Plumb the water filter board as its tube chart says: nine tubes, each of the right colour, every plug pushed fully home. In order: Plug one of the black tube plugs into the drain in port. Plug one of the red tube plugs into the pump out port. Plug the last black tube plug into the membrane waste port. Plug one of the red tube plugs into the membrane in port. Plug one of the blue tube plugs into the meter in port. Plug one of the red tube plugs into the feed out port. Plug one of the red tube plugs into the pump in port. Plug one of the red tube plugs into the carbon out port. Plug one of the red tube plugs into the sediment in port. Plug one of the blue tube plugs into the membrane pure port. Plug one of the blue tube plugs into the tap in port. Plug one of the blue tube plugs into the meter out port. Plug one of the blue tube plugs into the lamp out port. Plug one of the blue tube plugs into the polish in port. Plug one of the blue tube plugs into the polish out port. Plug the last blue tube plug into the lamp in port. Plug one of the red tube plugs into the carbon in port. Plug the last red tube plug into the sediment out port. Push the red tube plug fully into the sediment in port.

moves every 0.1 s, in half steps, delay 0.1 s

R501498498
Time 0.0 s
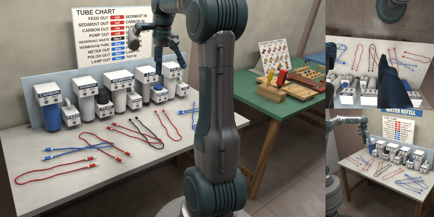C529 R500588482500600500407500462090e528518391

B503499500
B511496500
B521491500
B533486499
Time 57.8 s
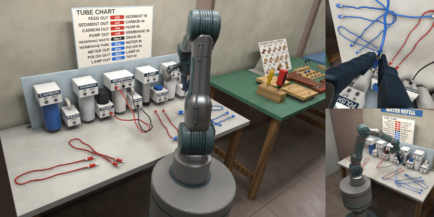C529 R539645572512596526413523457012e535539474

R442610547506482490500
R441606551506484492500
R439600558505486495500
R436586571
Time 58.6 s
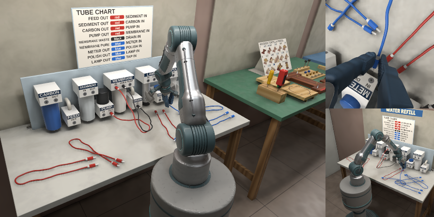C529 R515685598516593532424532444012e522560509

hold
hold
hold
hold
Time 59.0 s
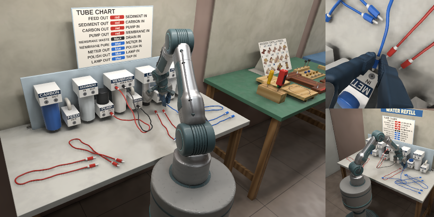C529 R512686602516593533424532444012e520562512

hold
R498500499
hold
hold
hold
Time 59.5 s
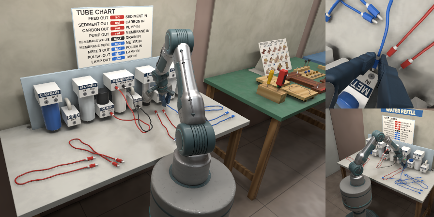C529 R512687602516593533424532444012e520563512

R492496508500498500500
R486498516499498498500
R483498521499498498500
R486498518
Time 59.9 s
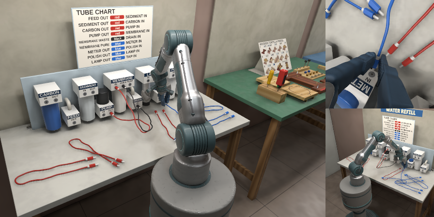C529 R510687604516593532424533443012e519564513

R489496513
R492496508
R492496510
R492494510
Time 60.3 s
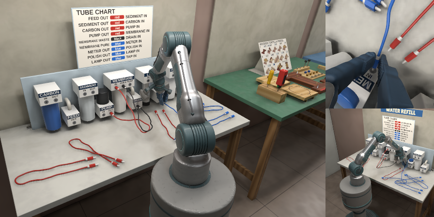C529 R508687607516593532425533443012e518566515

R491496513
R488496516
R488496518
R487496520
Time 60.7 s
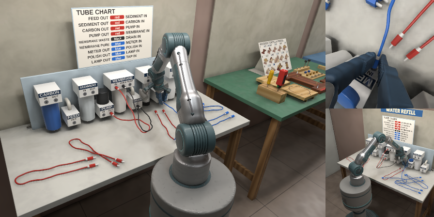C529 R507687609517593532425533443012e517567516

hold
hold
R493496512
hold
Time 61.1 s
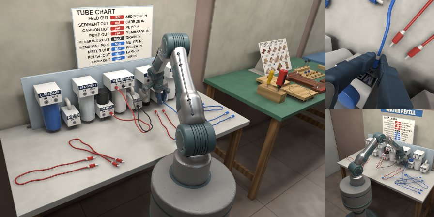C529 R506686610516593533425533443012e517568516

hold
hold
hold
hold
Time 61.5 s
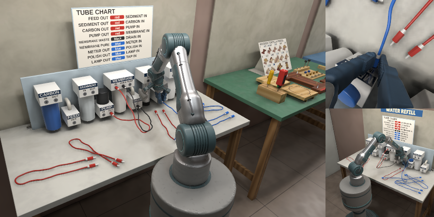C529 R506686610515593534425533443011e517568516

hold
R497498503
R500498500498500499510
R499498498
hold
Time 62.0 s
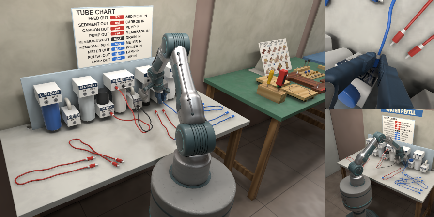C529 R506686610515593534425533443011e517568516

hold
R503496495
R509482481
R519464462496496499500
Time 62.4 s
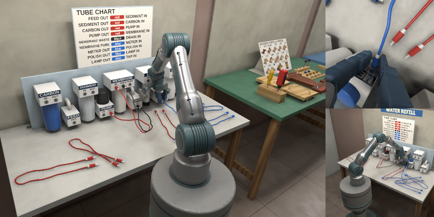C529 R506686610515593534425533443021e517567516

R525448431495476503500
R525442408493454506511
R509438396492438508500
R491438395488430507500
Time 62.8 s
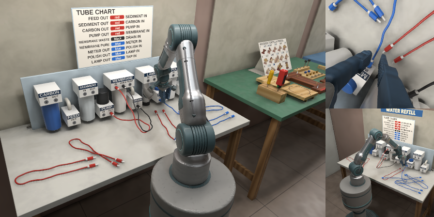C529 R510676595506594533438529427021e522556505

R474448393485426506500
R464460388485426506500
R456474383485426504500
R452482382484424502500
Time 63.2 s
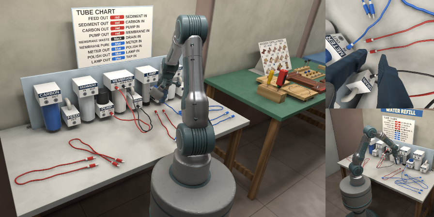C529 R506667574488597523481520404032e528545489

R450492381484424500500
R450496381484426500500
R450498381483426498500
R450498383484426496500
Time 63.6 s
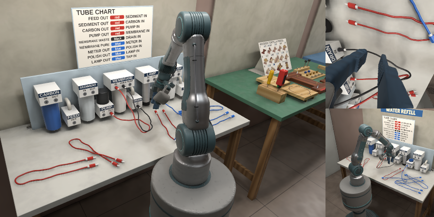C529 R496666550482598505532510406032e528541478

R452498382486424493500
R452498382487424491500
R454498382487426489500
R454498384489426489500
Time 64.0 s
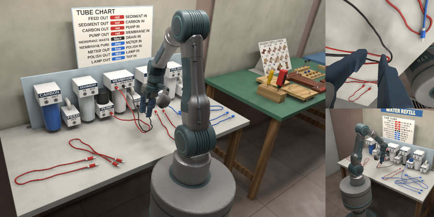C529 R488666530488599490571502429032e525539471

R456500383491426488500
R455498386493426488500
R457498387494426487500
R456500390496424486500
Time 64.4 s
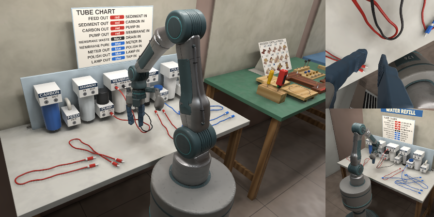C529 R478666504507598482597489480032e520537464

R455506392498426486500
R451512395499426488500
R446528405501426487500
R443546418503426489500
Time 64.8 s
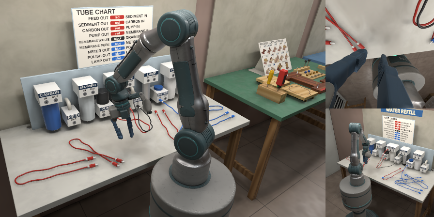C529 R469667483524597491593480531032e514538457

R440570439505428488500
R447584456506434490500
R464580474505454495500
R482564488502476499500
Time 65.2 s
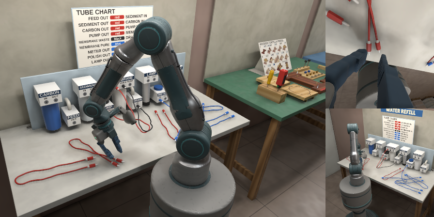C529 R458682471533594509566470569032e494544454

R497536497
R499514498
hold
hold
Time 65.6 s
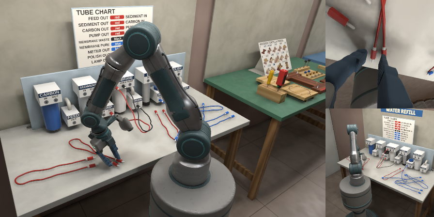C529 R456689470533594511562470572032e486548453

R502498499
hold
hold
R504496501
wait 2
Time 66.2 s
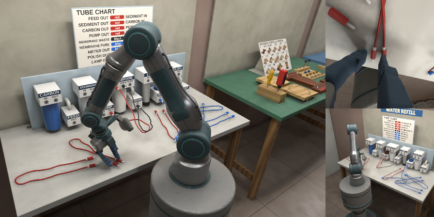C529 R457689471532594511562470572032e486548453

hold
R494502500500492500485
R487508499500488500500
R489516499500490500500
R496520499
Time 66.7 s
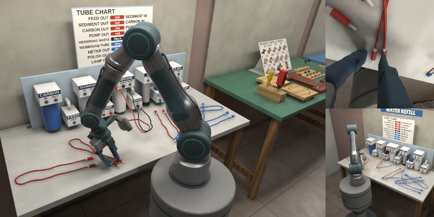C529 R455689471532594513559470575032e485549453

R502520499
R502518499
R504514499
R502512499
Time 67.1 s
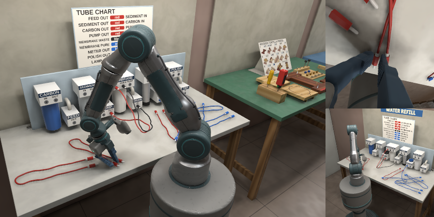C529 R455693471532594513558470576017e481551454

R502506499
hold
hold
R502504499
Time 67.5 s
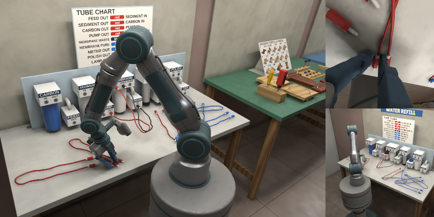C529 R455695471532594513558470576017e480552454

R502506499
hold
hold
R502506499500500500492
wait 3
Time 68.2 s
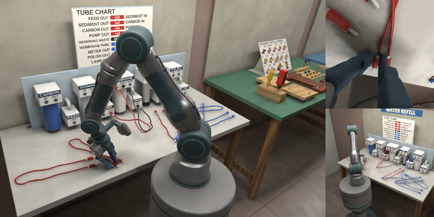C529 R455696471531594513558470576017e480552454

hold
hold
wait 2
R500484500498502501500
R494462500498508501500
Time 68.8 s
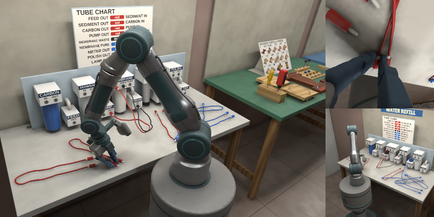C529 R455696471531594513558470576012e480552454

R479448497497530505500
R462452496494552508500
R449464497492566508500
R443476497492568510500
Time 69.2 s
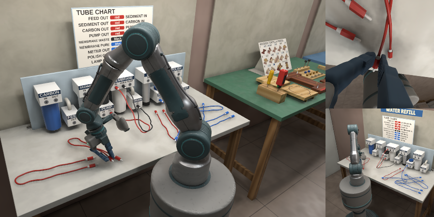C529 R449687470530595503576475560012e485549455

R441484497495570512500
R441486497495570514500
R440488500495570514500
R438490500498568515500
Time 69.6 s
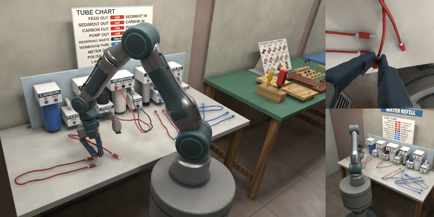C529 R437684470520597487597483517012e484550459

R438492502502568514500
R439492504504570514500
R441492512504570514500
R443492517506570513500
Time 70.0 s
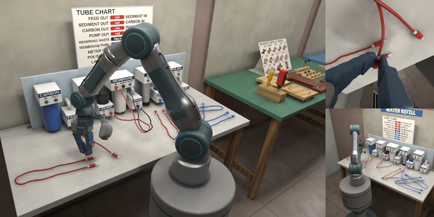C529 R424683470503598482594492468012e484550461

R445492525507568512500
R449494532509568512500
R458496542511570511500
R468496550511570510500
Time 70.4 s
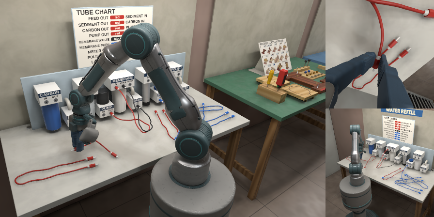C529 R412682476487599490569501428012e484550461

R477498554512570507500
R484500558514570505500
R491500560516570504500
R496500563515568502500
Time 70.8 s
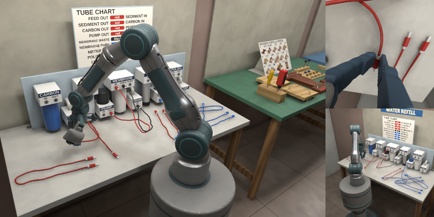C529 R407682487482598505526510404012e483551462

R501500564515568500500
R502500564514570498490
R502500562516570498500
R500500562515570496500
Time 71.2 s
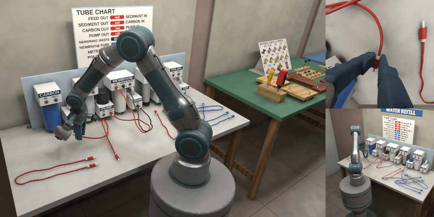C529 R406683500488597522478519404012e480554463

R495500559514570492500
R491502558512570491500
R478510558512564491500
R470518560510556491500
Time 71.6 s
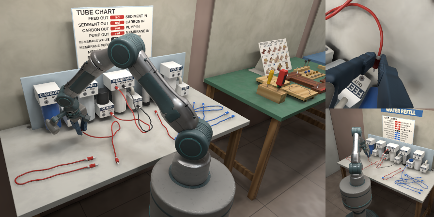C529 R404684512506595531437528428012e472561467

R467520556507534494500
R473514547504514499500
R486504526
R496498509
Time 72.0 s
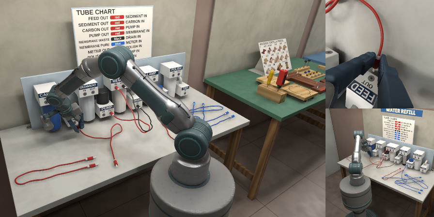C529 R398688523517593532424533444012e461574473

hold
hold
hold
R495494505496502499500
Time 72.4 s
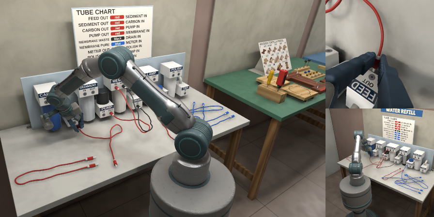C529 R397688523516593533424533444012e461575473

R489490511493502496500
R488490516
R490494515
R493496514
